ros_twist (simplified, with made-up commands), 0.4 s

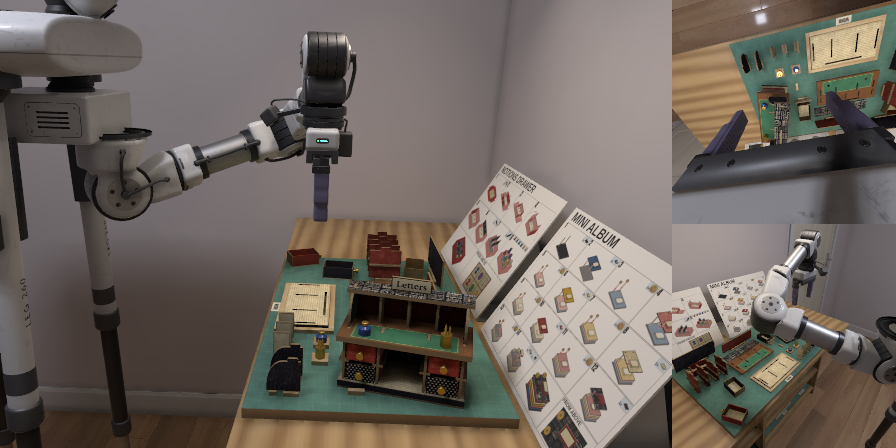R 623 -165 294, 0 0 -100, 0 100 0, 110. Base. Camera 627 -973 506, 2 96 -29, 100 -2 3

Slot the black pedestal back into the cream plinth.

twist: {linear: {x: 0.000, y: 0.000, z: 0.000}, angular: {x: 0.00, y: 0.00, z: 0.00}}
gripper: {position: 0.110}
cmd_vel: {linear: {x: -0.015, y: 0.181}, angular: {z: 0.164}}
